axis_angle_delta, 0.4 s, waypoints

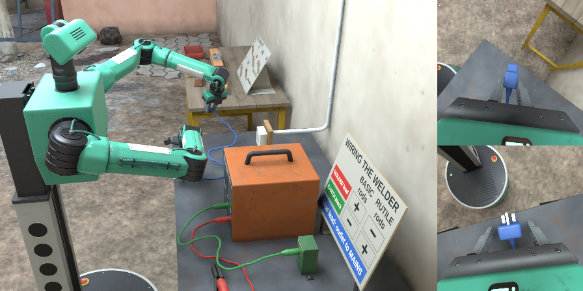R 412 222 26, -25 4 -97, 13 99 0, 74. L 585 542 183, -19 38 -91, 90 43 -1, 27. Base. Camera 369 -1418 1089, 11 86 -49, 99 -14 -1

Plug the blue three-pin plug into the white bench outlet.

right position: 0.0 0.0 -0.5; rotation: 0.44 -0.62 -0.64 0.1
left position: 0.0 0.0 0.0; rotation: 0.72 0.16 0.68 0.9; gripper: 0.0
base: 0.0 0.0 0.0
